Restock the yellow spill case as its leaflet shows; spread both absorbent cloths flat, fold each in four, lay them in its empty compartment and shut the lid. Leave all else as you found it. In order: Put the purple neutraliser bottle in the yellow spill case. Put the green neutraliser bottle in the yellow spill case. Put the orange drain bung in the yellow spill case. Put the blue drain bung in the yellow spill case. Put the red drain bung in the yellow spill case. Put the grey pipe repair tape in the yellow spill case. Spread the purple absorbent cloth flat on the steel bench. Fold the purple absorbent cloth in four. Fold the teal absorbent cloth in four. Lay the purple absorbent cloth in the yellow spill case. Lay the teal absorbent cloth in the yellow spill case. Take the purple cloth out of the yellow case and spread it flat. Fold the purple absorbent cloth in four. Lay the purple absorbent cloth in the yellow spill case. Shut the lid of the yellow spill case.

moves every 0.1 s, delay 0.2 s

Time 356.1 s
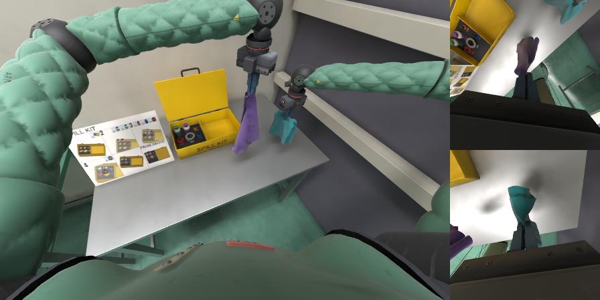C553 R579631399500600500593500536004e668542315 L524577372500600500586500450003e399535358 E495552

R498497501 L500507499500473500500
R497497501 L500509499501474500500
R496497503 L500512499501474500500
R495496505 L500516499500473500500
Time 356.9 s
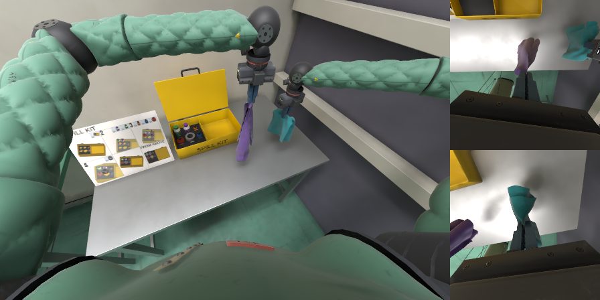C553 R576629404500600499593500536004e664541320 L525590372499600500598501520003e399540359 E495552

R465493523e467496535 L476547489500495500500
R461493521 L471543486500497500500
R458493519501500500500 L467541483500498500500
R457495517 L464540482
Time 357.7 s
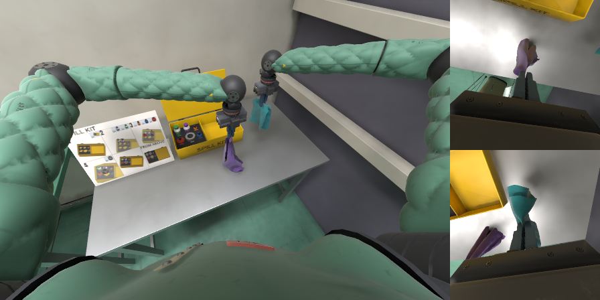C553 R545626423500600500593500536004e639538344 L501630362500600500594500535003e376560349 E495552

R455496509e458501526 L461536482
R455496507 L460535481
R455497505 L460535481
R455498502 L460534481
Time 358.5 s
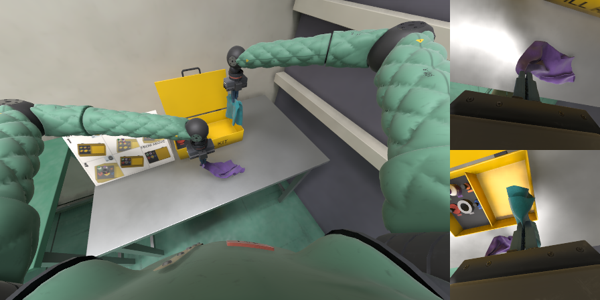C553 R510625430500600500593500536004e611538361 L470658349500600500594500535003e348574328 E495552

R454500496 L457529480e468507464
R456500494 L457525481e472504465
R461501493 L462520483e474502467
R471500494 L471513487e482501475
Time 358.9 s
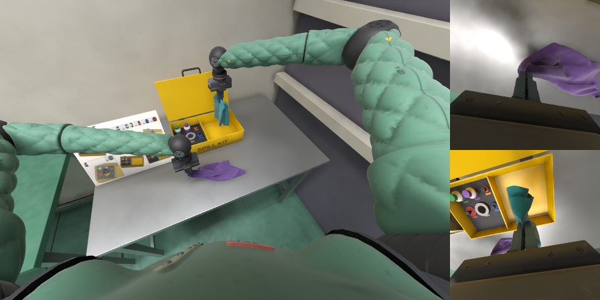C553 R491625429500600500593500536004e595539367 L452672341500600500594500535003e334577312 E495552

R485500496 L484507492e490501486
R497499498 Le499501498
hold
hold
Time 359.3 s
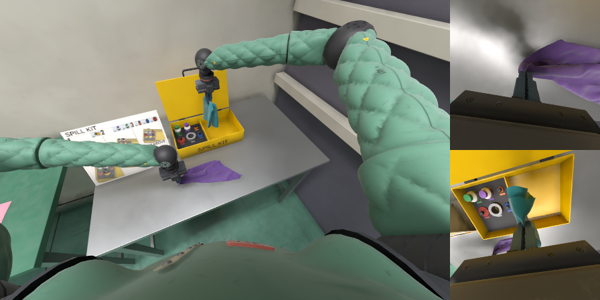C552 R480626428500600500593500536004e590540369 L442677337500600500594500535003e330577305 E495552

hold
hold
R501498498
R503498498 L502499499
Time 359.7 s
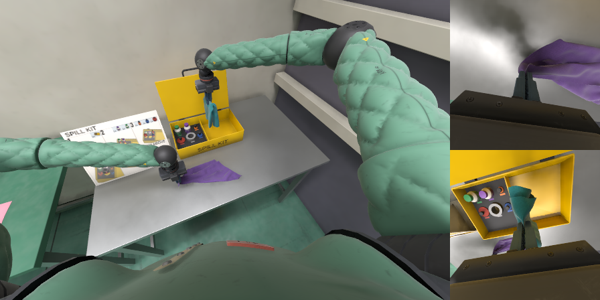C553 R480626428500600500593500536004e589540369 L441677337500600500594500535003e329577305 E495552

hold
hold
hold
hold
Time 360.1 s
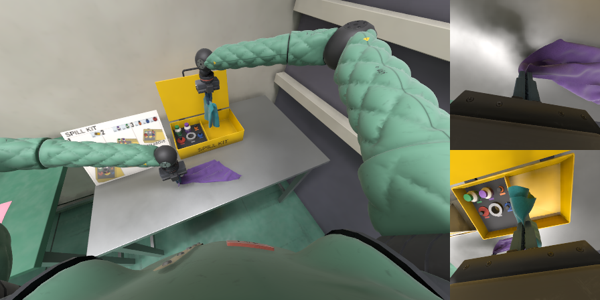C553 R481626428500600500593500536004e590540369 L442677337500600500594500535003e329577305 E495552

hold
hold
hold
hold
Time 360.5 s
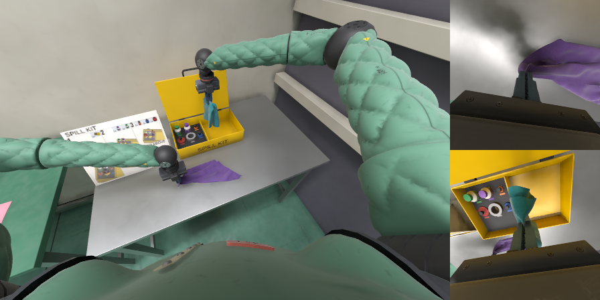C553 R481626428500600500593500536004e590540369 L442677337500600500594500535003e329577305 E495552

hold
hold
hold
hold
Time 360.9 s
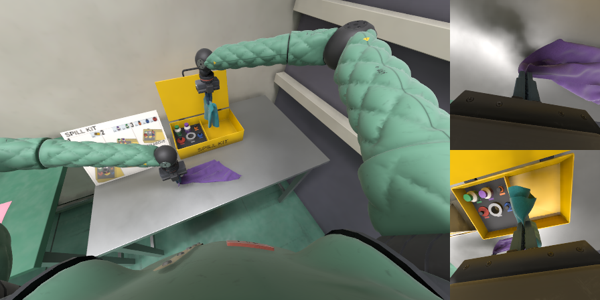C553 R481626428500600500593500536004e590540369 L442677337500600500594500535003e329577305 E495552

hold
hold
hold
hold
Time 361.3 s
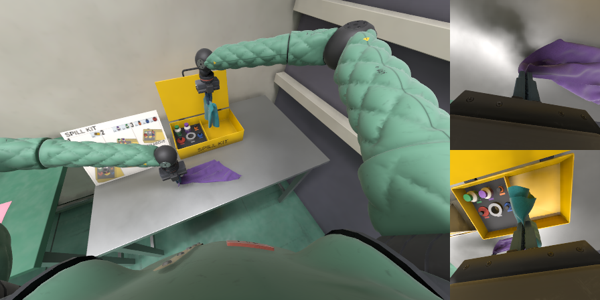C553 R481626428500600500593500536004e590540369 L442677337500600500594500535003e329577305 E495552

hold
hold
hold
hold
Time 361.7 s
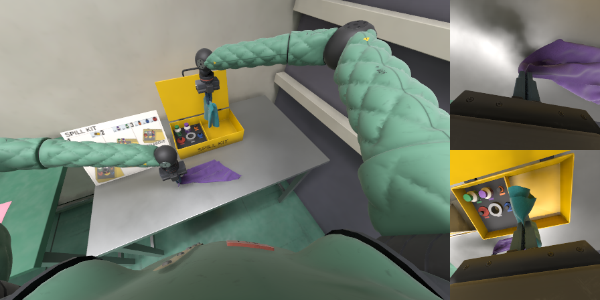C553 R481626428500600500593500536004e590540369 L442677337500600500594500535003e329577305 E495552

hold
hold
hold
R501501499
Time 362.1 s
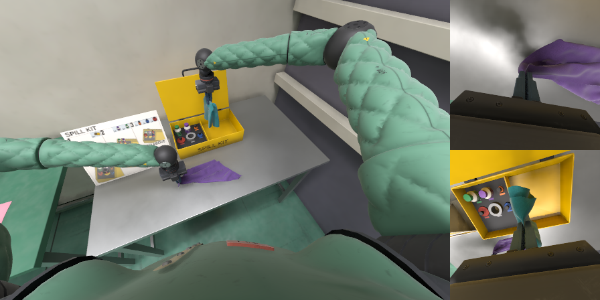C553 R481626428500600500593500536004e590540369 L442677337500600500594500535003e329577305 E495552

R502513499
R503526499
R503536500e488525504
R503539500e489525503
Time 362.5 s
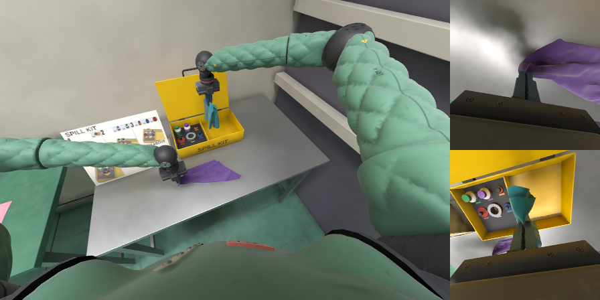C553 R481632428500600500593500536004e589543369 L442677337500600500594500535003e329577305 E495552

R503541499e488526504
R505541500
R509533503
R515528504
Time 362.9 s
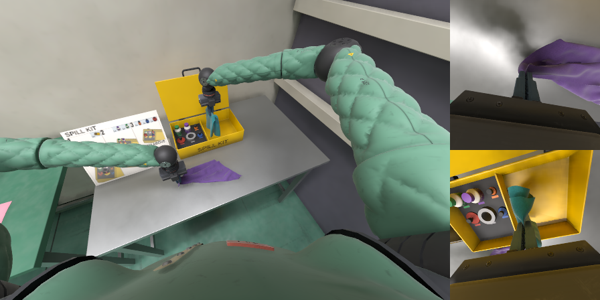C553 R482652428500600500593500536004e587552370 L442677337500600500594500535003e329577305 E495552

R521523506
R524519508
R525516509
R525517508
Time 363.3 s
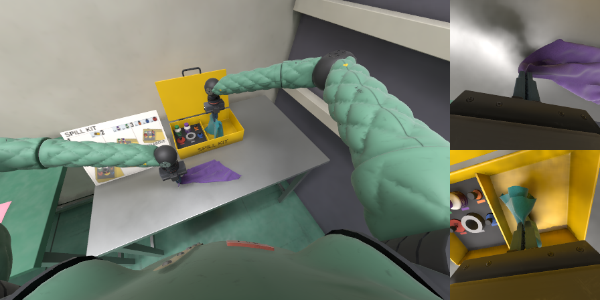C553 R491662432500600500593500536004e591558369 L442677337500600500594500535003e329577305 E495552

R524519509
R524519509
R521518507
R518518506
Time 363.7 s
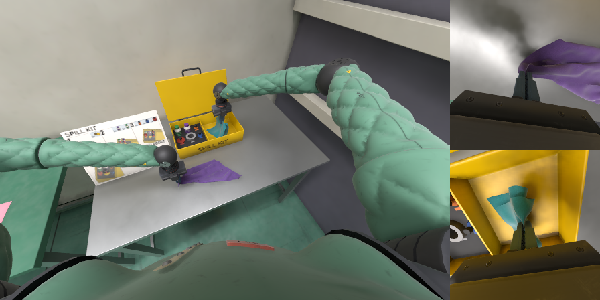C553 R500669435500600500593500536004e595563367 L442677337500600500594500535003e329577305 E495552

R516519505
R515520504
R514521504
R512518504e493515499
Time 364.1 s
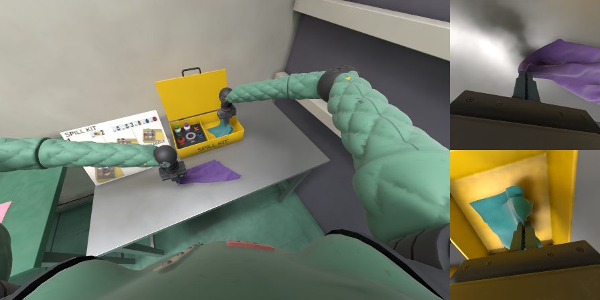C553 R506678437500600500593500536004e597568366 L442677337500600500594500535003e329577305 E495552

R508510502e491510501
hold
hold
hold
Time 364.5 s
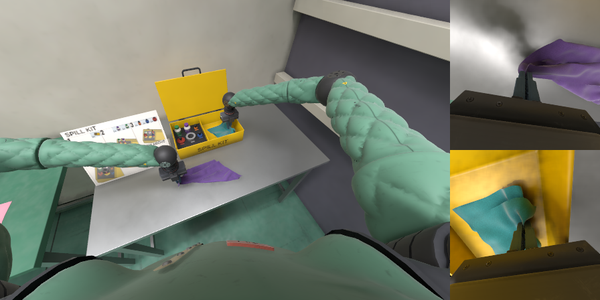C553 R509683439500600500593500536004e597570366 L442677337500600500594500535003e329577305 E495552

hold
R501499499
hold
R501500499
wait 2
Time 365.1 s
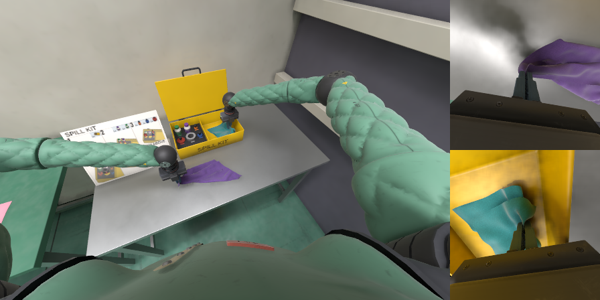C553 R509684439500600500593500536004e597570366 L442677337500600500594500535003e329577305 E495552

R501498499
hold
R501498499500500500516
hold
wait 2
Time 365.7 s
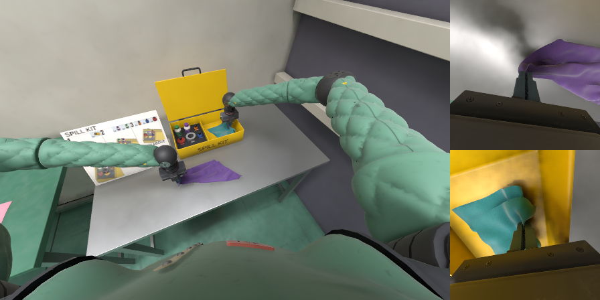C553 R509684439500600500593500536020e597570366 L442677337500600500594500535003e329577305 E495552

R502492500
R504480500
R505466501
R504456500
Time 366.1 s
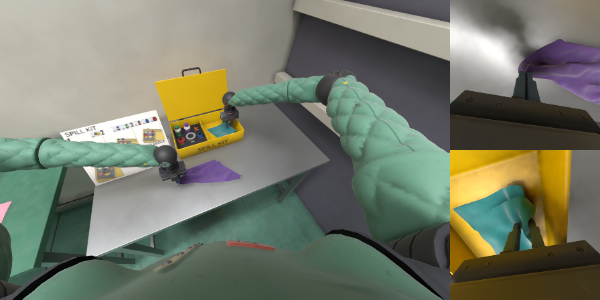C553 R510680439500600500593500536020e598569366 L442677337500600500594500535003e329577305 E495552

R500453496500500500505
R495454491
R489457484500500500507e496480503
R482462478
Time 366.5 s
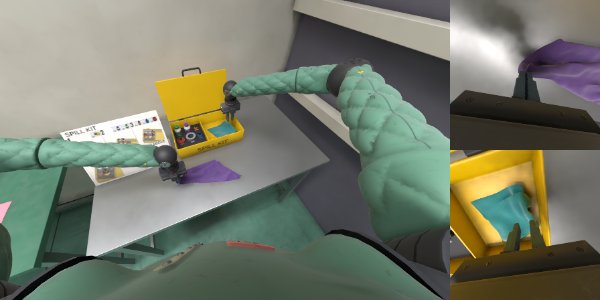C553 R509660437500600500593500536027e603559365 L441677337500600500594500535003e329577305 E495552

R481470475500500500503
R484476478
R490484485
R497493493
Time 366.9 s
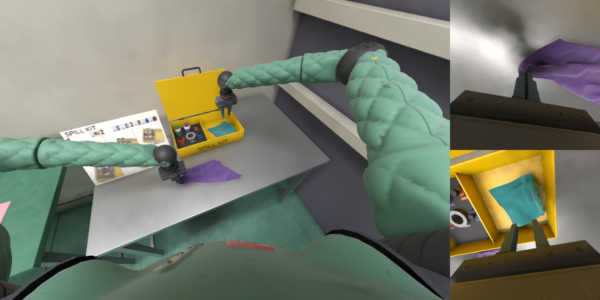C553 R501647428500600501593500536030e604549365 L442677337500600500594500535003e329577305 E495552

hold
hold
hold
R503498484
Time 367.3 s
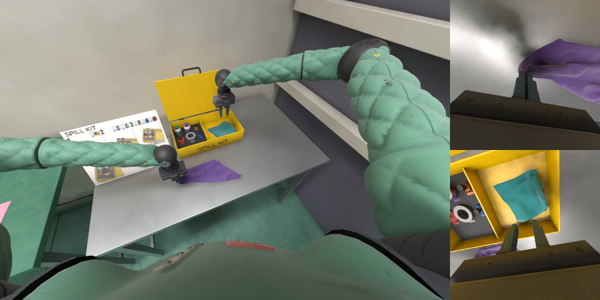C553 R501647428500600500593500536030e604549365 L442677337500600500594500535003e329577305 E495552

R505498467
R509498455
R510499448e516498494
R509500446e515498494
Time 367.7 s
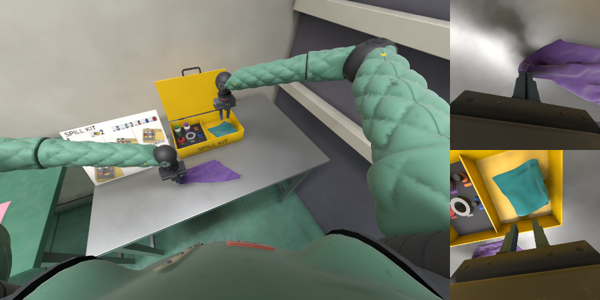C553 R502647416500600501593500536030e610547363 L442677337500600500594500535003e329577305 E495552

R507502445e512500495
R504506446
R501510446
R498516447
